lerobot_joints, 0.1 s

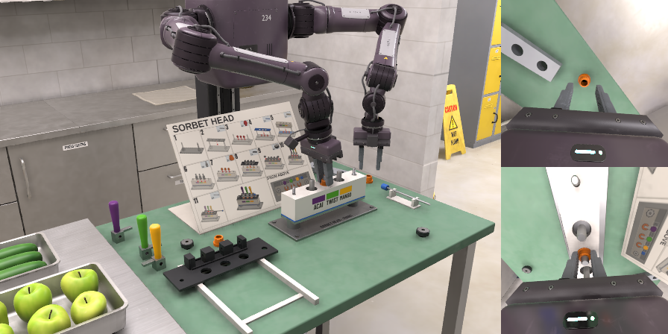R joints 87 25 -104 92 -63 1 67, 476 -24 115, 0 21 -98, -100 0 0, 22. L joints 90 59 -122 114 -60 -12 96, 379 263 58, 0 0 -100, 71 71 0, 42. Torso joints 853. Base. Camera 1336 -859 604, -77 53 -36, 57 82 -2
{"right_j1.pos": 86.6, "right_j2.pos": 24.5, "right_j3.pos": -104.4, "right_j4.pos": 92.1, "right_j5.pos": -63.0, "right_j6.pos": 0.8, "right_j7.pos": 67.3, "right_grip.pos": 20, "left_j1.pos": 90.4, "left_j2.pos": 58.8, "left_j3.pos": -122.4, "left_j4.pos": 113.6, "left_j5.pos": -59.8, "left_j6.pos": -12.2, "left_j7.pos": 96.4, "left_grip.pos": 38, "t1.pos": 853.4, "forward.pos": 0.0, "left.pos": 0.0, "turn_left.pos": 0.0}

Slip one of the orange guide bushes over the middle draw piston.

{"right_j1.pos": 86.6, "right_j2.pos": 24.5, "right_j3.pos": -104.4, "right_j4.pos": 92.1, "right_j5.pos": -63.0, "right_j6.pos": 0.8, "right_j7.pos": 67.3, "right_grip.pos": 31, "left_j1.pos": 90.5, "left_j2.pos": 58.8, "left_j3.pos": -122.4, "left_j4.pos": 113.6, "left_j5.pos": -59.8, "left_j6.pos": -12.2, "left_j7.pos": 96.4, "left_grip.pos": 38, "t1.pos": 853.2, "forward.pos": -0.1, "left.pos": -0.1, "turn_left.pos": 0.0}
